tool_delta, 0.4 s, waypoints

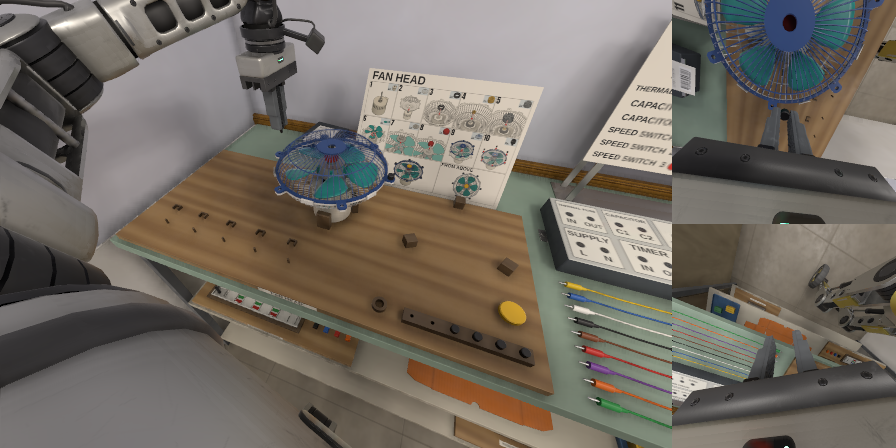R 400 215 -131, 1 100 0, -95 1 -30, 25. L -114 227 493, 1 100 -1, -36 -1 -93, 12. Base. Head 32 47. Camera 477, 0 73 68, 100 0 0

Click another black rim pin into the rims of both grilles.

R500500500 L470483556501499500488 B500500500
